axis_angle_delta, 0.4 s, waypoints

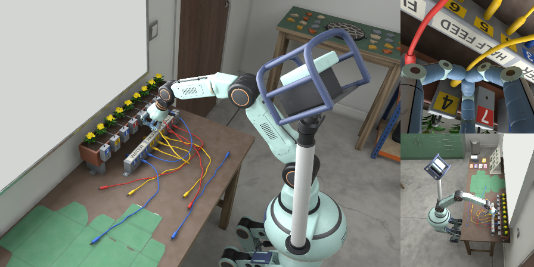R 659 -30 113, 39 0 -92, 0 100 0, 0, tips 0 -10 133, 3 3 133, -7 5 132. Base. Camera -55 1090 1228, 29 -70 -65, -89 -44 8

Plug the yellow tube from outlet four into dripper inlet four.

position: 1.1 0.0 0.1; rotation: -0.09 -1.00 0.03 1.2; gripper: 3.1; thumb: 0.0 2.5 -2.4; index: -3.1 -1.9 -4.2; middle: 2.8 -1.8 -3.7
base: 0.0 0.0 0.0
